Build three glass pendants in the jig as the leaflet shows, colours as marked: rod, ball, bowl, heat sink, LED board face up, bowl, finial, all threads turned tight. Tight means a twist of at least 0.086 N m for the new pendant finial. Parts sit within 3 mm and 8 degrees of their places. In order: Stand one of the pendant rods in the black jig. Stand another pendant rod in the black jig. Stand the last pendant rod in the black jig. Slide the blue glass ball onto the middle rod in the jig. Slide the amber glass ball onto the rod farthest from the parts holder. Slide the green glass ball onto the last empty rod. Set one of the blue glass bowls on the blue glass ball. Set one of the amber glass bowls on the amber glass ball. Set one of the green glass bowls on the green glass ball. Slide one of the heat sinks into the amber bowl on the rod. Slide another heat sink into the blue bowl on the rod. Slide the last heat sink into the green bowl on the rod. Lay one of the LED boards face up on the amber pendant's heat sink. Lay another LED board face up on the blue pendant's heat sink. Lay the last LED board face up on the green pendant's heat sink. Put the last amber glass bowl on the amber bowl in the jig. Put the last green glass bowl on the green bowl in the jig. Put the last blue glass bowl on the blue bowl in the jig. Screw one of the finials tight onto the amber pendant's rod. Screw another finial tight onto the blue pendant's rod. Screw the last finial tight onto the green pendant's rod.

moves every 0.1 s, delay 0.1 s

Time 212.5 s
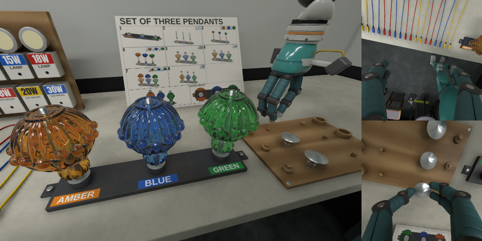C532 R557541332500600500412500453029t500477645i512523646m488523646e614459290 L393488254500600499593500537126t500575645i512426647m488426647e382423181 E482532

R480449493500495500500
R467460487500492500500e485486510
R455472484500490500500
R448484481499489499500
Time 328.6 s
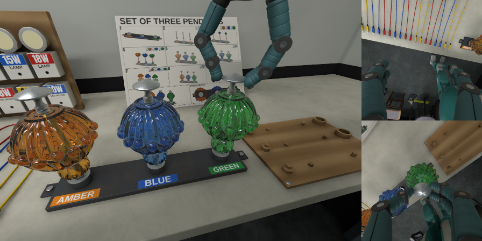C532 R519515308501600500591499459030t500476646i512523647m488523647e593450303 L393488254500600499593500537126t500575645i512426647m488426647e382423181 E482532

R501500500500513500500t500511495i500493497m500493497
R501501500500525500500t500521491i500486494m500485494e501497499
R500500500501538500500t500525489i500482493m500481493
R500499500501549500500t500523490
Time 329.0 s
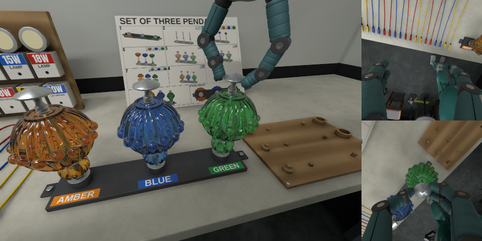C532 R519515308500600500577499437027t500478645i512522646m488522646e593450302 L393488254500600499593500537126t500575645i512426647m488426647e382423181 E482532

R501499500500554500500t500525489i500480493m500479493e501494498
R501499500500556500500
R501499500500555500500
R500499500500555500500
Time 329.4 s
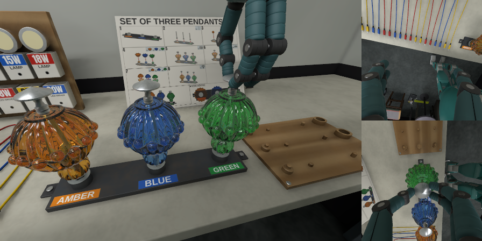C532 R519515308500600500509500400027t500478644i512522646m488522646e593448302 L393488254500600499593500537126t500575645i512426647m488426647e382423181 E482532

R501499500500555500500e500493498
R500499500500555499500
R500499499500555499500
R500500499500556500500
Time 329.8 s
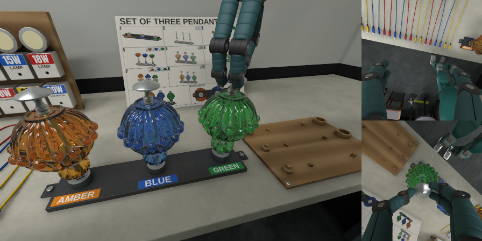C532 R519515308500600500434500425027t500478644i512522646m488522646e593446301 L393488254500600499593500537126t500575645i512426647m488426647e382423181 E482532

R501499499500555500500e501494498
R501499499500555500500
R500499499500555500500
R499499499500556500500
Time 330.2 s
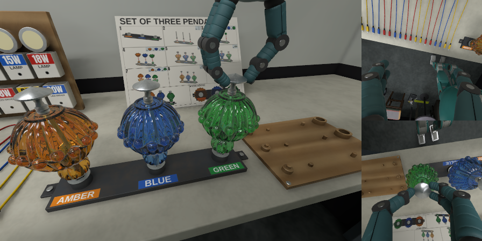C532 R520515308499600500400499497027t500478644i512522646m488522646e593444301 L393488254500600499593500537126t500575645i512426647m488426647e382423181 E482532

R499499499500556499500e497495500
R499499499500555499500
R499499499500555500500e498493499
R499499500500556500500
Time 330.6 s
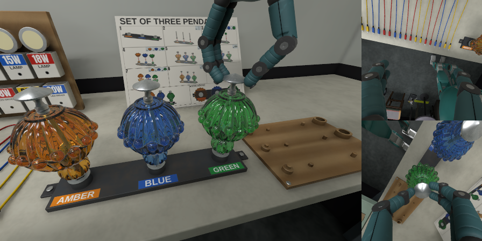C532 R519515307500600500430500571027t500478644i512522646m488522646e592443301 L393488254500600499593500537126t500575645i512426647m488426647e382423181 E482532

R500499500500556500500
R500499500500554500500
R500499500500546500500e498494498
R499499500500536500500
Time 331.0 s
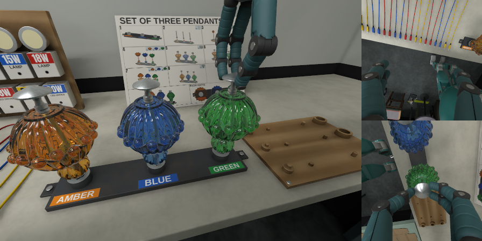C532 R519515307500600500502500600027t500478644i512522646m488522646e592441301 L393488254500600499593500537126t500575645i512426647m488426647e382423181 E482532

R499499500500526500500
R500499500500518500500
R500499500500510500500
hold
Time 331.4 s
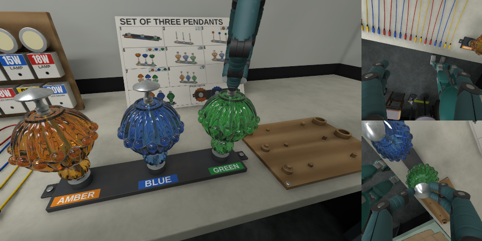C532 R519515307500600500535500594027t500478644i512522646m488522646e591440300 L393488254500600499593500537126t500575645i512426647m488426647e382423181 E482532

hold
hold
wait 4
R500498500500512500500
R500498500500524499500
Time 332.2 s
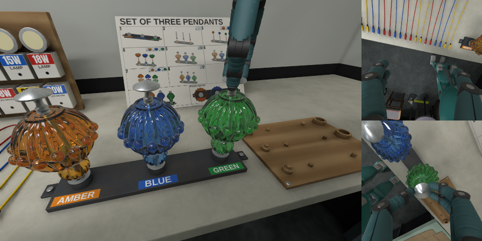C532 R519515307500600500538500593027t500478644i512522646m488522646e591440300 L393488254500600499593500537126t500575645i512426647m488426647e382423181 E482532

R500499500500529499500
R500499500500527500500e499495499
R500498500500517500500
hold
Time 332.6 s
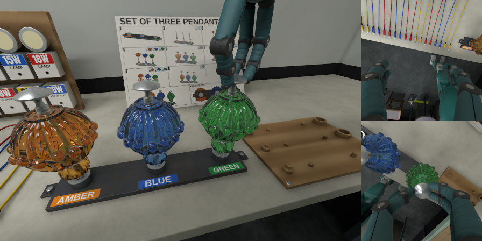C532 R519515307500600500569500572027t500478644i512521646m488522646e591439300 L393488254500600499593500537126t500575645i512426647m488426647e382423181 E482532

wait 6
R500498500
hold
hold
R500498500500515500500
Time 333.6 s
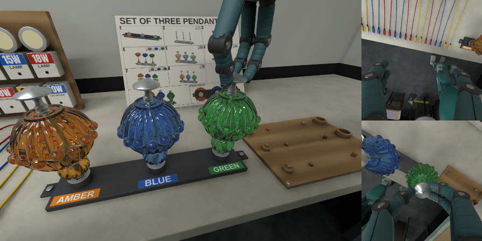C532 R519515307500600500570500571027t500478644i512521646m488522647e591438300 L393488254500600499593500537126t500575645i512426647m488426647e382423181 E482532

R500498500500526500500
R500498500501520500500
hold
R500498500500502500500t500524490m500479491
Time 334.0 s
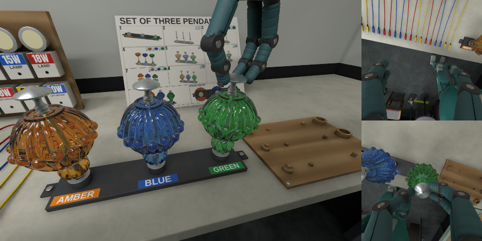C532 R519515307500600500585500553026t500478644i512521646m488522647e591438300 L393488254500600499593500537126t500575645i512426647m488426647e382423181 E482532

hold
Rt500518493i500485495m500483494
Rt500506498i500495499m500494499
Rt500499500i500501500m500501500
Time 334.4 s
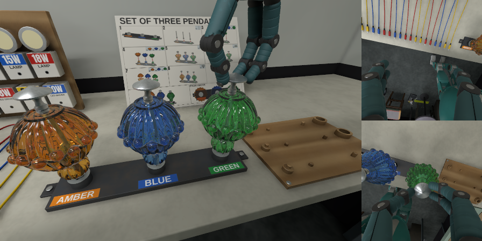C532 R519515307500600500585500552027t500478645i512521646m488522646e591438300 L393488254500600499593500537126t500575645i512426647m488426647e382423181 E482532

Rt500498500i500502500m500502500
Rt500497500i500503500m500503500
Rt500496500i500504500m500504500
Rt500495500i500506500m500505500
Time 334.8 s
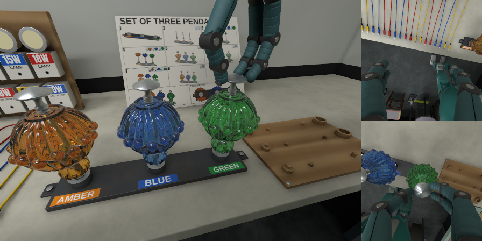C532 R519514308500600500586500551033t500475645i512524647m488525647e591438300 L393488254500600499593500537126t500575645i512426647m488426647e382423181 E482532

hold
hold
Rt500499501
hold
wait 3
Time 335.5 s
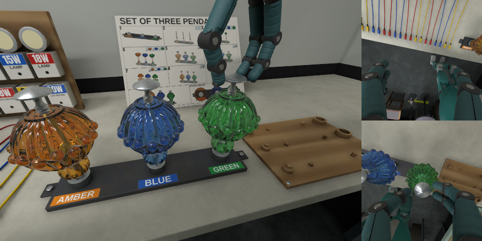C532 R519515307500600500586500551043t500470646i512529647m488530647e591438300 L393488254500600499593500537126t500575645i512426647m488426647e382423181 E482532

R500501500
hold
R500501500
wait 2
R500491500
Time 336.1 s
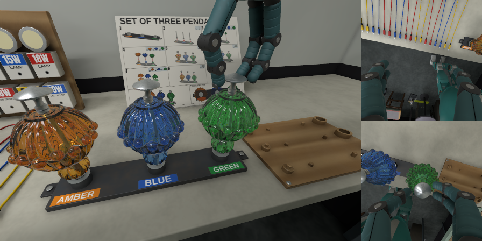C532 R519515307500600500586500551043t500470646i512529647m488530647e590438300 L393488254500600499593500537126t500575645i512426647m488426647e382423181 E482532

R501480500
R504469498
R509464495
R519465489e521485482
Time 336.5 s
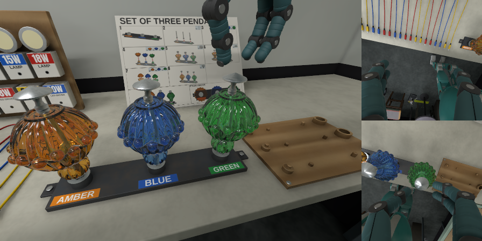C532 R520505307500600500586500551043t500470646i512529647m488530647e592435298 L393488254500600499593500537126t500575645i512426647m488426647e382423181 E482532

R529470483e529486476
R535474479
R536480478
R529484483
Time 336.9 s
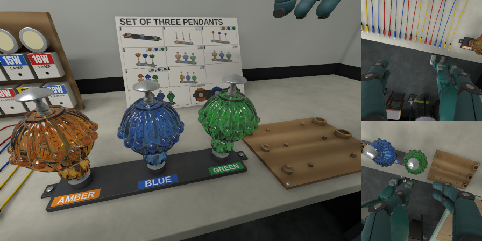C532 R532493299500600500586500551043t500470646i512529647m488530647e604430288 L393488254500600499593500537126t500575645i512426647m488426647e382423181 E482532

R519490488
R509495494
hold
hold
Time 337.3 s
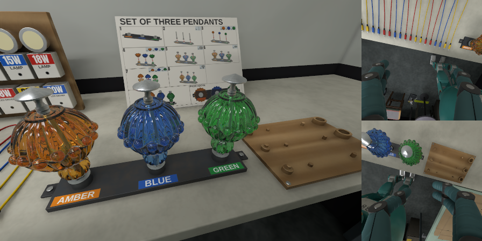C532 R540489295500600500586500551043t500470646i512530647m488530647e613430281 L393488254500600499593500537126t500575645i512426647m488426647e382423181 E482532

hold
hold
hold
hold
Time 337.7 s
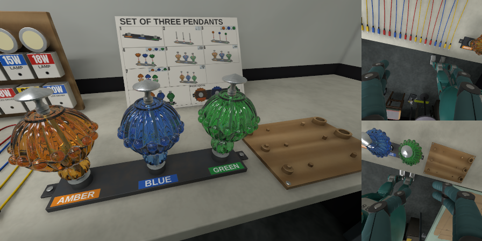C532 R540489295500600500586500551043t500470646i512530647m488530647e613430281 L393488254500600499593500537126t500575645i512426647m488426647e382423181 E482532

hold
hold
hold
hold
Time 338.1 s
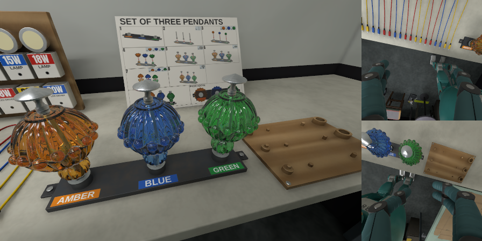C532 R540489295500600500586500551043t500470646i512530647m488530647e613430281 L393488254500600499593500537126t500575645i512426647m488426647e382423181 E482532

done
